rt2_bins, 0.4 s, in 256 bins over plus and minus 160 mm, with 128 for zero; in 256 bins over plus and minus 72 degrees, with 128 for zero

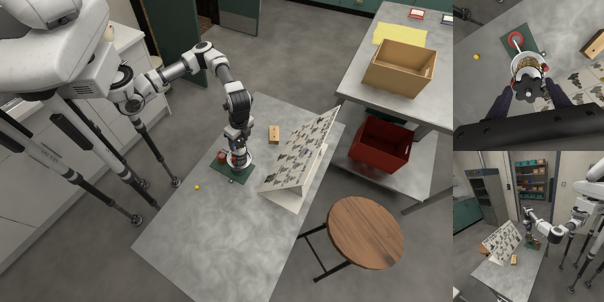R 671 -146 231, 0 0 -100, 73 68 0, 63. Base. Camera 646 -635 928, -3 54 -84, 100 -2 -5

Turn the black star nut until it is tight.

0 128 128 128 129 129 182 108 128 128 128
